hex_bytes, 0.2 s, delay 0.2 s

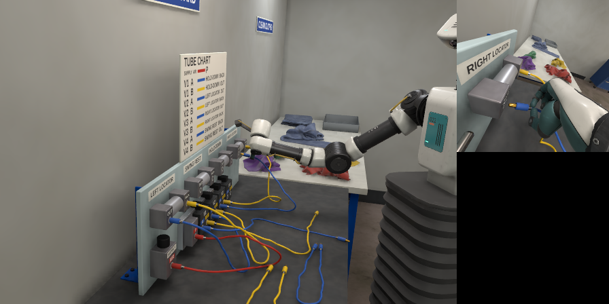R 122 483 1684, -24 93 30, 42 -17 89, 0, tips 13 37 107, 19 51 109, 7 45 63, -10 43 56, -22 42 51. Base. Camera 1510, 1 26 96, 100 -3 0

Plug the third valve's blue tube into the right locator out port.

8387FB817800800800FF7800800800800800800800800800800800800800800800800800800
